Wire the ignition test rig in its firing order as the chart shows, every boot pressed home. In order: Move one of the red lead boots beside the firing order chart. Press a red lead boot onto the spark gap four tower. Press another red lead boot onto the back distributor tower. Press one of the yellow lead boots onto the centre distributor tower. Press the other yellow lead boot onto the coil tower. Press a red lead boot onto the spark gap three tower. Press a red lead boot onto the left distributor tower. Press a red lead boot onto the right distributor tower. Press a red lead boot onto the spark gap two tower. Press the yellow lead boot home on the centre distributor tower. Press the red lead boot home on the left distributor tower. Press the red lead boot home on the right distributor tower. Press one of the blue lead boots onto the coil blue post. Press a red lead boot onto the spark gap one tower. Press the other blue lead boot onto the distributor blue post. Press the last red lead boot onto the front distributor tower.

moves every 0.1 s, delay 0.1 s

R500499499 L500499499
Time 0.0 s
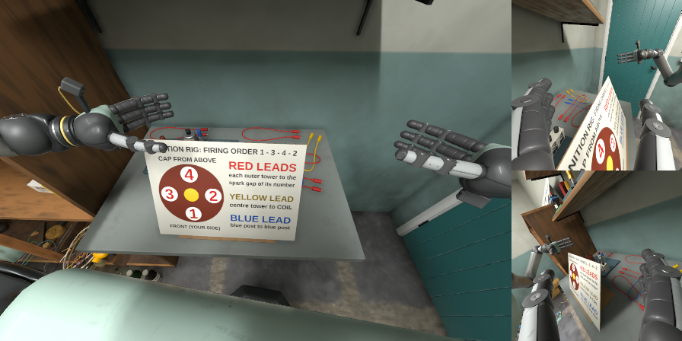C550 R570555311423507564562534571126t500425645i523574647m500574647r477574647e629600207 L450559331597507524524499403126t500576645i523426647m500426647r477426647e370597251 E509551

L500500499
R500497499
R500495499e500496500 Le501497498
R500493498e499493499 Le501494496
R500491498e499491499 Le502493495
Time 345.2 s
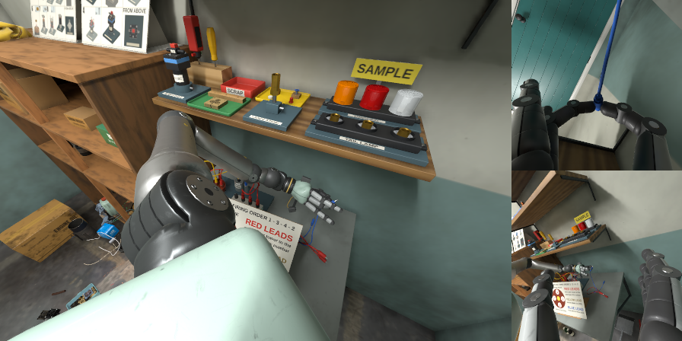C542 R606557223504507600594534494126t500425645i523574647m500574647r477574647e560602113 L568627348590513459534539586006t500514630i523411640m500491631r477422645e445565364 E561543

L490463483496511487500
L490464482495511486500
L490464482495511486500
L490465481495510487500
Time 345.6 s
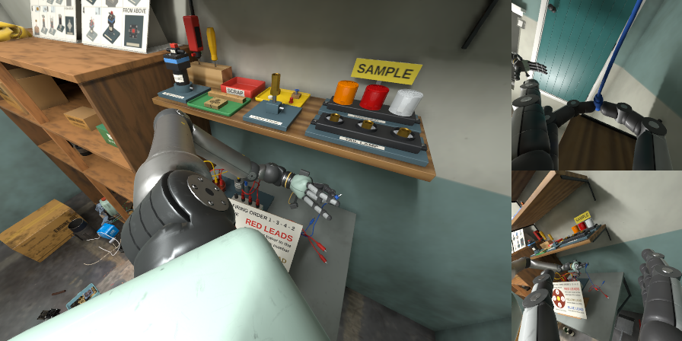C542 R606557223504507600594534494126t500425645i523574647m500574647r477574647e560602113 L563611340583493444554536576006t500514630i523411640m500491631r477422645e444564363 E561543

L490465481495510487500
L490465480495509487500
L490466480495508487500
L491469481495507488500
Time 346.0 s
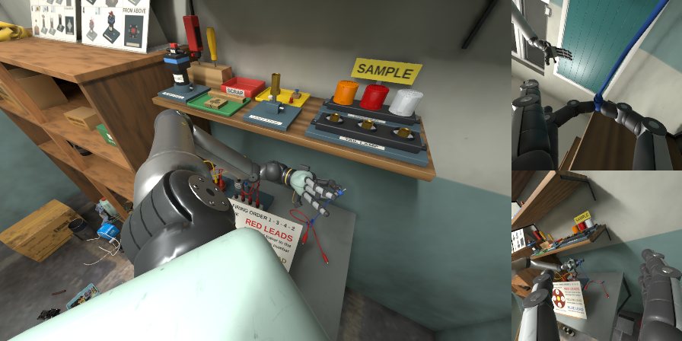C542 R606557223504507600594534494126t500425645i523574647m500574647r477574647e560602113 L559595332572474435570529566006t500514630i523411640m500491631r477422645e444565363 E561543

L492473483495506489500e507504503
L493478486496505491500
L495483489497504493500
L496491493
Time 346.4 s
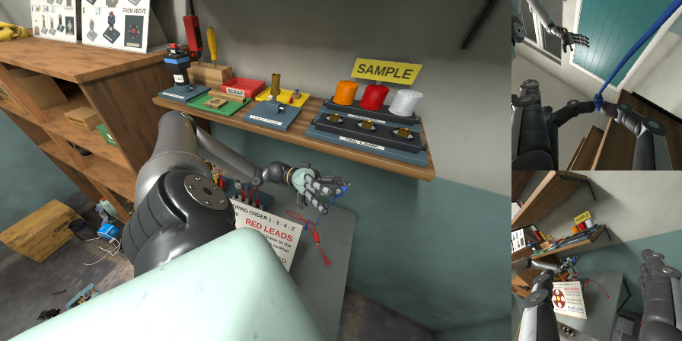C542 R606557223504507600594534494126t500425645i523574647m500574647r477574647e560602113 L556586326563462432578523558006t500514630i523411640m500491631r477422645e446566364 E561543

hold
hold
hold
hold
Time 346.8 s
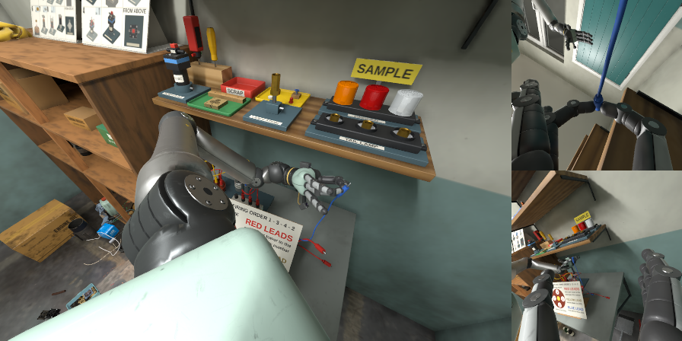C542 R606557223504507600594534494126t500425645i523574647m500574647r477574647e560602113 L556585325562461432578523558006t500514630i523411640m500491631r477422645e446566364 E561543

hold
hold
hold
hold
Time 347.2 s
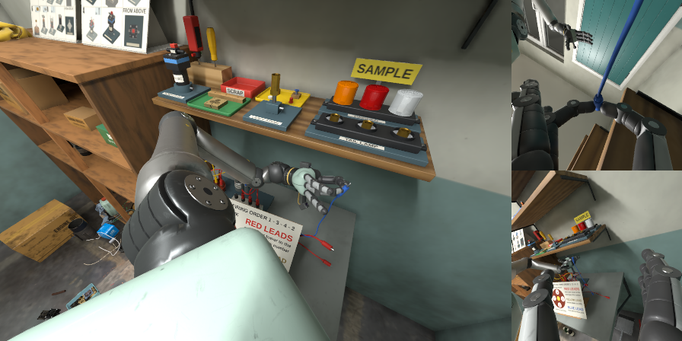C542 R606557223504507600594534494126t500425645i523574647m500574647r477574647e560602113 L556585325562461432578523558006t500514630i523411640m500491631r477422645e446566364 E561543

hold
hold
hold
hold
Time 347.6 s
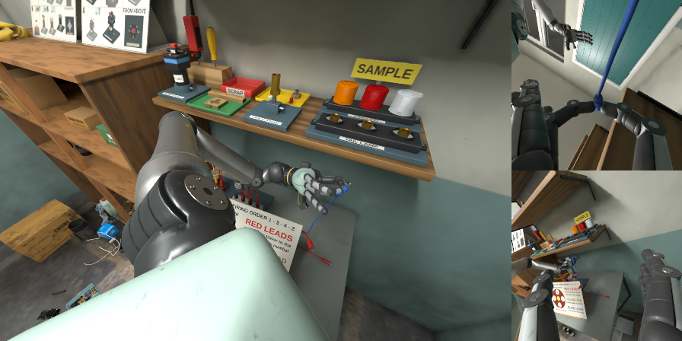C542 R606557223504507600594534494126t500425645i523574647m500574647r477574647e560602113 L556585325562461432578523558006t500514630i523411640m500491631r477422645e446566364 E561543

hold
hold
hold
hold
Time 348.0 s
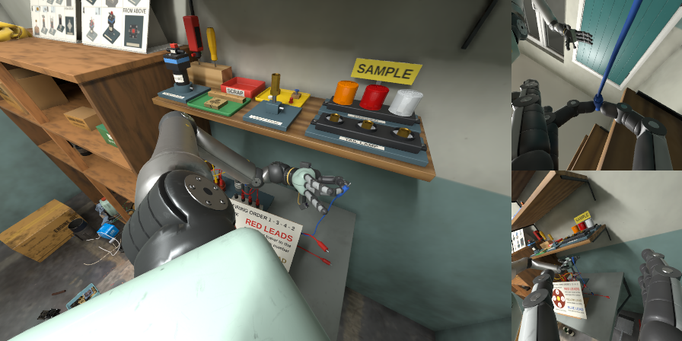C542 R606557223504507600594534494126t500425645i523574647m500574647r477574647e560602113 L556585325562461432578523558006t500514630i523411640m500491631r477422645e446566364 E561543

hold
hold
hold
hold
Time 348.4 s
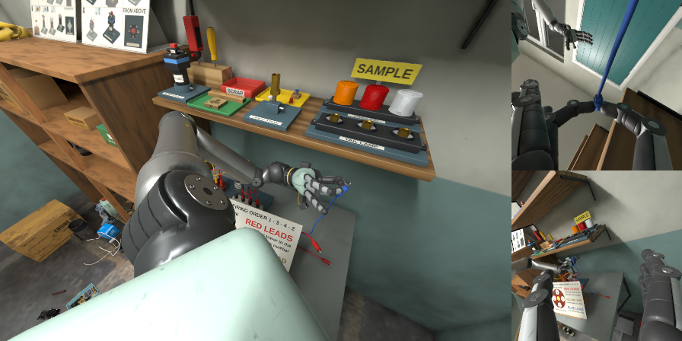C542 R606557223504507600594534494126t500425645i523574647m500574647r477574647e560602113 L556585325562461432578523558006t500514630i523411640m500491631r477422645e446566364 E561543

hold
hold
hold
hold
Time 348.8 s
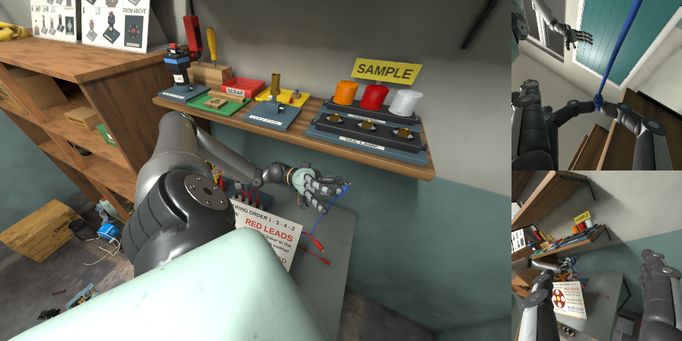C542 R606557223504507600594534494126t500425645i523574647m500574647r477574647e560602113 L556585325562461432578523558006t500514630i523411640m500491631r477422645e446566364 E561543

hold
hold
hold
hold
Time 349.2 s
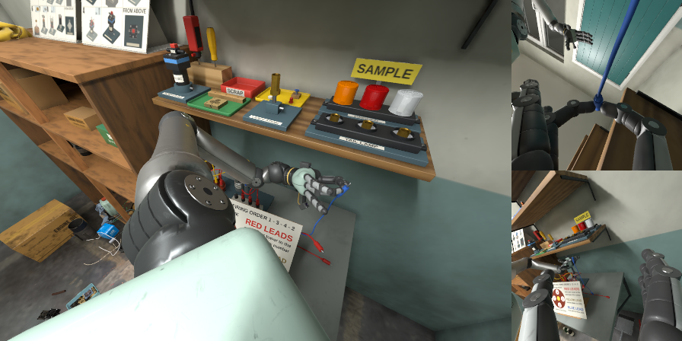C542 R606557223504507600594534494126t500425645i523574647m500574647r477574647e560602113 L556585325562461432578523558006t500514630i523411640m500491631r477422645e446566364 E561543

hold
hold
hold
hold
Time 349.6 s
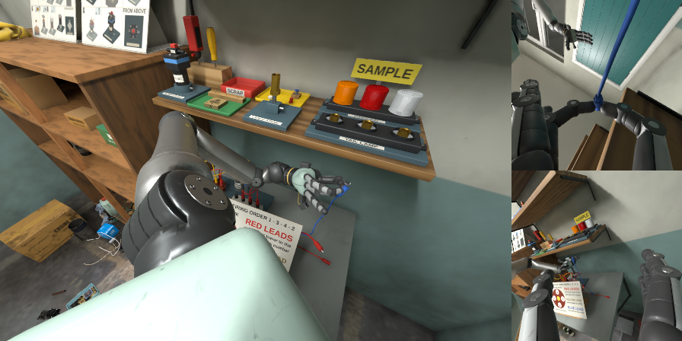C542 R606557223504507600594534494126t500425645i523574647m500574647r477574647e560602113 L556585325562461432578523558006t500514630i523411640m500491631r477422645e446566364 E561543

hold
hold
R499502501500499503500t500502500i500499500m500499500r500499500
R498504503500498507500t500506502i500497501m500497501r500497501
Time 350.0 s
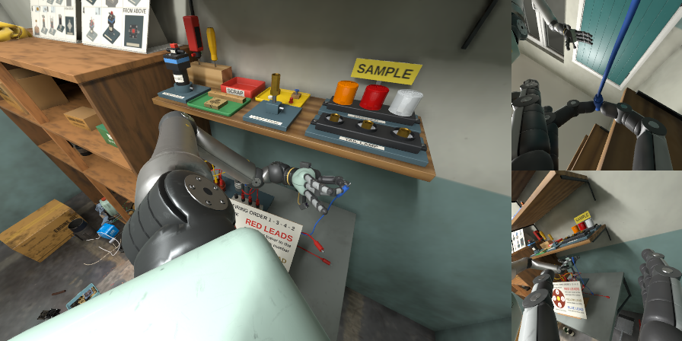C542 R606558224503507600593535494126t500425645i523573647m500573647r477573647e560602113 L556585325562461432578523558006t500514630i523411640m500491631r477422645e446566364 E561543

R498506505500497510500t500501500i500499500m500499500r500499500
R498508506500496513500t500503500i500496500m500496500r500496500
R498510508500495516500t500503499
R497512509500495517500i500496499m500496499r500496499
